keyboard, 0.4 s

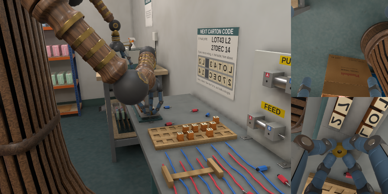R 1 398 1051, -1 100 -1, 98 1 -19, 24, tips 0 -21 179, 21 -1 179, 0 22 179, -22 -1 179. L -213 248 1605, 0 100 0, 93 0 -37, 195, tips 0 110 179, 110 0 179, 0 -110 179, -110 0 179. Base. Camera 1271, -1 30 96, 100 5 0

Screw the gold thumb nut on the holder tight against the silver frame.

R> e48 x15 thumb 0 -1 0 index 1 1 1 middle 0 2 1 ring -1 0 0
